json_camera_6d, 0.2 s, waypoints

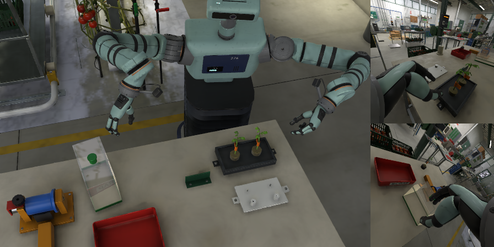R -190 11 1122, 1 64 77, -69 56 -46, 43, tips 12 12 104, 18 68 105, 3 68 105. L 375 14 1259, -77 35 53, 10 -76 64, 15, tips 13 -20 104, 13 -59 106, 5 -36 62. Camera 1110, 0 -65 -76
{"right": {"position": [-0.190, 0.011, 1.122], "rotation": [0.725, 0.527, -0.444, -0.689, 0.560, -0.460], "gripper": 0.043, "thumb": [0.012, 0.012, 0.104], "index": [0.018, 0.068, 0.105], "middle": [0.003, 0.068, 0.105]}, "left": {"position": [0.375, 0.014, 1.259], "rotation": [-0.629, -0.544, -0.555, 0.098, -0.764, 0.638], "gripper": 0.015, "thumb": [0.013, -0.020, 0.104], "index": [0.013, -0.059, 0.106], "middle": [0.005, -0.036, 0.062]}}

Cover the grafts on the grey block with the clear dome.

{"right": {"position": [-0.234, 0.044, 1.118], "rotation": [0.608, 0.607, -0.512, -0.794, 0.462, -0.395], "gripper": 0.046, "thumb": [0.012, 0.010, 0.104], "index": [0.018, 0.068, 0.105], "middle": [0.003, 0.068, 0.105]}, "left": {"position": [0.413, -0.010, 1.257], "rotation": [-0.629, -0.544, -0.555, 0.102, -0.766, 0.635], "gripper": 0.015, "thumb": [0.013, -0.020, 0.104], "index": [0.013, -0.059, 0.106], "middle": [0.005, -0.036, 0.062]}}
